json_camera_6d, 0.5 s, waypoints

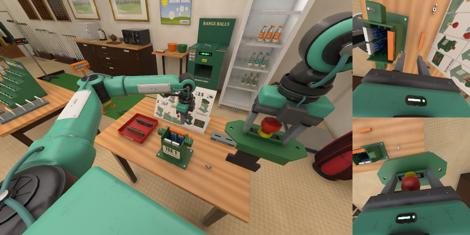R 238 42 316, 0 74 67, 90 29 -32, 80. L 43 12 637, 0 75 66, 43 -60 68, 34. Base. Head 26 42. Camera 638, 0 -74 -67
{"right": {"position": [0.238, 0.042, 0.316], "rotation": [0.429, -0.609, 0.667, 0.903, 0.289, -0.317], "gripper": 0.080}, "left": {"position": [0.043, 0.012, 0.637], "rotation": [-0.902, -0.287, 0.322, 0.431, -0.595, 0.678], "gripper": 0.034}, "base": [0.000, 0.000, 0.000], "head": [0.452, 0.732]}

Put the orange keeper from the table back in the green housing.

{"right": {"position": [0.239, 0.042, 0.315], "rotation": [0.429, -0.611, 0.665, 0.903, 0.290, -0.316], "gripper": 0.070}, "left": {"position": [0.061, 0.054, 0.743], "rotation": [-0.902, -0.289, 0.321, 0.432, -0.603, 0.671], "gripper": 0.034}, "base": [0.000, 0.000, 0.000], "head": [0.451, 0.732]}
